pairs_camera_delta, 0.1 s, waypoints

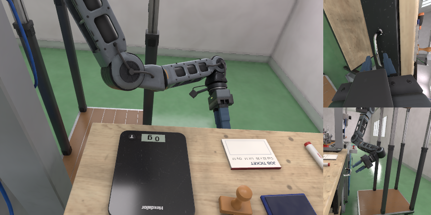R 212 68 733, 8 97 -24, 8 -25 -96, 35. Camera 1339, 8 -74 -66

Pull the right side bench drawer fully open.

position x=+4 y=+27 z=-8 rotation rx=+0.7 ry=+0.4 rz=-0.4
